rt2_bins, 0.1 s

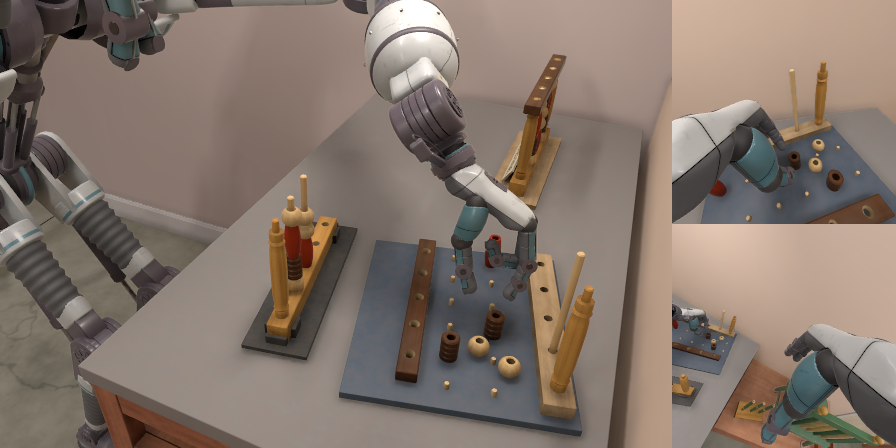R 644 -391 512, 0 0 -100, 100 0 0, 119, tips 21 -14 152, 30 130 154, 6 130 155. L 912 -16 86, 10 -37 -92, -97 -26 0, 19, tips 21 -30 153, 23 -85 154, 8 -54 93. Base. Camera 1012 -674 627, -38 73 -57, 89 46 0

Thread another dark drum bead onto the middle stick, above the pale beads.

0 128 128 128 128 128 128 0 128 128 128 128 128 128 128 128 128 129 128 127 128 128 128 215 128 128 128 128 128 128 128 128 128 128 128 128
